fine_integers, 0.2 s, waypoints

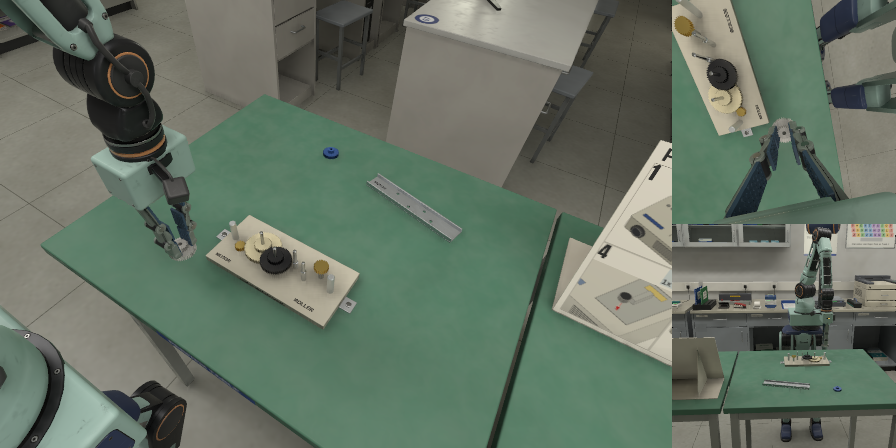R 307 91 94, 0 1 -100, -100 -1 0, 19. Base. Camera 109 -293 564, 58 31 -75, 52 -85 5
30714,9051,9397,-22218,22089,71,1863,0,0,0

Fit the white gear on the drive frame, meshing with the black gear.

33842,4522,10697,-22224,22124,-66,9,0,4,0
